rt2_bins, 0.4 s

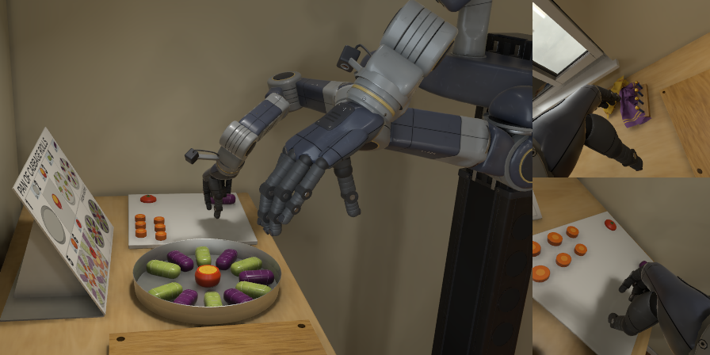R 405 -407 70, 0 1 -100, -1 -100 -1, 25, tips 15 20 124, 15 75 125, 6 44 74, -10 40 66, -22 39 60. L 580 379 387, 0 0 -100, -100 0 0, 96, tips 15 12 123, 21 -106 124, 4 -106 125, -13 -107 122, -28 -104 102. Base. Camera 945 1009 675, -41 -85 -32, -91 42 5

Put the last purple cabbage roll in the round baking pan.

0 86 50 124 127 128 89 188 128 128 128 128 128 128 128 128 128 128 128 128 128 128 128 128 128 128 128 128 128 0 128 128 128 128 128 128 128 128 128 128 128 128 128 128 128 128 128 128
